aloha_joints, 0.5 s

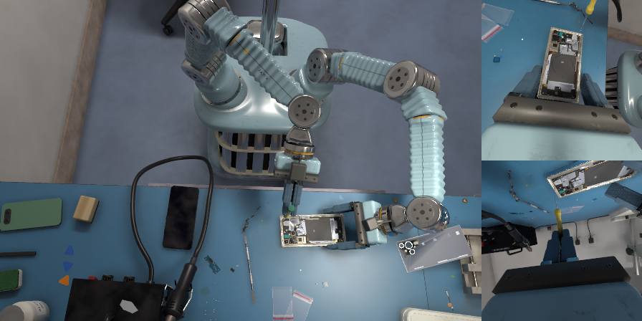R joints -59 25 -16 91 -67 53 79, 575 39 115, 85 -10 -51, 11 99 -1, 8. L joints 13 32 18 65 19 81 92, 601 157 23, 4 -74 -67, -100 -6 0, 77. Torso joints 245. Camera 754 -78 930, -34 0 -94, -3 100 1
[0.226, 0.566, 0.307, 1.128, 0.329, 1.413, 1.608, 0.82, -1.037, 0.437, -0.282, 1.582, -1.170, 0.920, 1.379, 0.08, 0.245]

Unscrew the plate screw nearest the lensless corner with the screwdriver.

[0.226, 0.566, 0.307, 1.128, 0.329, 1.413, 1.608, 0.72, -1.032, 0.434, -0.268, 1.521, -1.134, 0.954, 1.313, 0.00, 0.245]
